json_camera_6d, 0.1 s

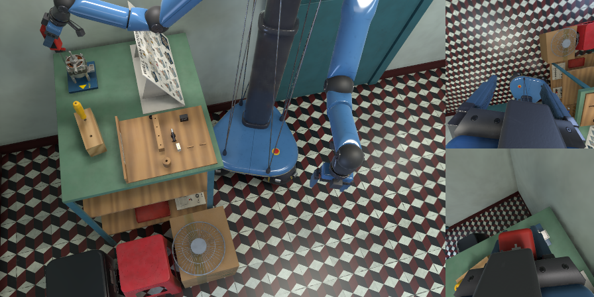R -682 -433 1392, -60 35 72, 5 -88 46, 46. L 364 126 1232, -4 46 89, -99 -15 3, 94. Base. Camera 1356, 4 -46 -89
{"right": {"position": [-0.682, -0.433, 1.392], "rotation": [-0.799, -0.314, -0.513, 0.050, -0.884, 0.464], "gripper": 0.046}, "left": {"position": [0.364, 0.126, 1.232], "rotation": [-0.148, 0.876, -0.459, -0.988, -0.150, 0.033], "gripper": 0.094}, "base": [0.000, 0.000, 0.000]}

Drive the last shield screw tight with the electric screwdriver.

{"right": {"position": [-0.681, -0.429, 1.399], "rotation": [-0.799, -0.314, -0.513, 0.050, -0.885, 0.463], "gripper": 0.036}, "left": {"position": [0.364, 0.127, 1.233], "rotation": [-0.148, 0.876, -0.459, -0.988, -0.150, 0.032], "gripper": 0.094}, "base": [0.000, 0.000, 0.000]}
